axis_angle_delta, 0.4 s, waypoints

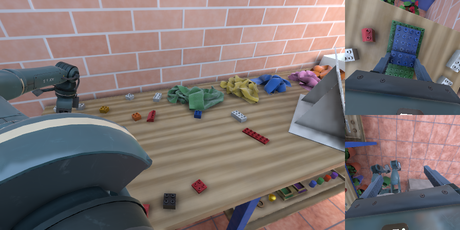R 330 -301 278, 0 0 -100, 0 -100 0, 110. L 50 765 39, -33 8 -94, 22 98 0, 62. Base. Head 54 34. Camera 81 71 445, 49 67 -57, 81 -59 0

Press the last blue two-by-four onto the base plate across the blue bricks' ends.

left position: 0.0 0.1 -0.9; rotation: 0.44 -0.78 -0.45 0.1; gripper: 5.2
base: 0.0 0.0 0.0
